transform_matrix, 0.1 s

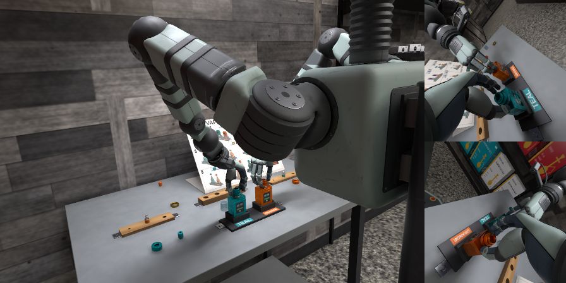R 404 -50 105, 1 1 -100, -22 98 1, 36, tips 13 15 104, 20 64 105, 5 64 105, -8 34 56. L 400 63 106, -2 0 -100, -25 97 0, 36, tips 13 -15 105, 20 -64 106, 5 -64 105, -8 -34 55. Base. Camera -240 497 451, 85 -48 -24, -50 -86 -7
right matrix: -0.977 -0.215 0.005 0.404 -0.215 0.977 0.008 -0.050 -0.007 0.007 -1.000 0.105; gripper: 0.036; thumb: 0.013 0.015 0.104; index: 0.020 0.064 0.105; middle: 0.005 0.064 0.105; ring: -0.008 0.034 0.056
left matrix: -0.968 -0.252 -0.017 0.400 -0.252 0.968 -0.003 0.063 0.017 0.001 -1.000 0.106; gripper: 0.036; thumb: 0.013 -0.015 0.105; index: 0.020 -0.064 0.106; middle: 0.005 -0.064 0.105; ring: -0.008 -0.034 0.055
base: 0.000 0.000 0.000

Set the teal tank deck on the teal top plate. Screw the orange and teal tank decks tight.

right matrix: -0.789 -0.615 0.000 0.405 -0.614 0.789 0.009 -0.049 -0.006 0.007 -1.000 0.105; gripper: 0.037; thumb: 0.013 0.014 0.104; ring: -0.008 0.034 0.055
left matrix: -0.759 -0.650 -0.013 0.400 -0.650 0.760 -0.002 0.063 0.011 0.007 -1.000 0.106; thumb: 0.013 -0.016 0.105
